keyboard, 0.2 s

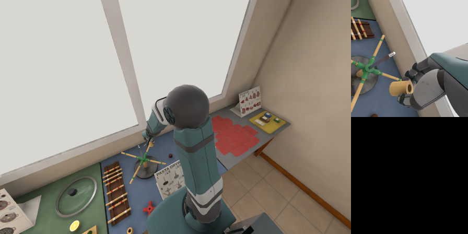R -162 648 472, 20 98 9, -78 10 62, 21, tips 15 26 124, 25 63 126, 6 62 125. Base. Camera 1001, 0 67 74, 100 0 0

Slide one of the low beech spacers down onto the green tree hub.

> a33 r11 s6 i9 q13 l1 x14
